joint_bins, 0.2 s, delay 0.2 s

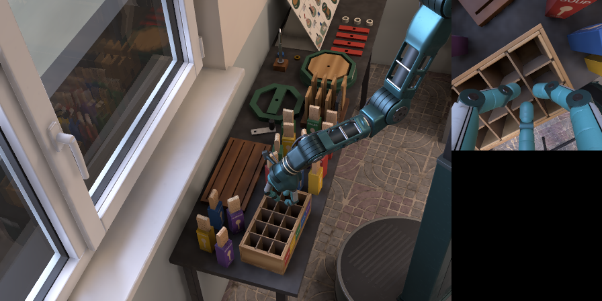R joints -78 16 76 -24 -56 -152, 222 433 116, 10 -3 -99, -57 -82 -3, 19, tips 0 -18 152, 15 9 152, -15 9 153. Torso joints 833. Base. Camera -586 1179 1527, 56 -39 -73, -64 -76 -9

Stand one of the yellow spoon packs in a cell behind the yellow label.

128 116 169 119 96 139 77 128 128 128 128 128 128 128 128 128 128 128 128 128
